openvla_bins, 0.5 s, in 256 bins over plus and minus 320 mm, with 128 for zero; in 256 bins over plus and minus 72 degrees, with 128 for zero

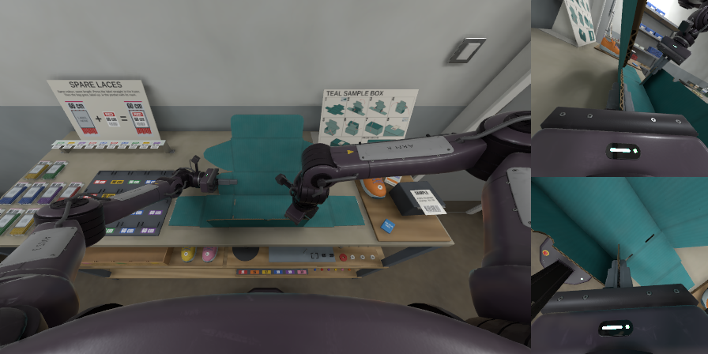R 106 124 605, -1 46 89, 61 -70 37, 2. L -124 16 712, 100 4 2, 0 53 -85, 2. Base. Head 0 52. Camera 1496, 0 -61 -79

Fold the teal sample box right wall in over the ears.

137 125 129 135 154 183 0 128 128 128 128 128 128 0 128 128 128 128 128
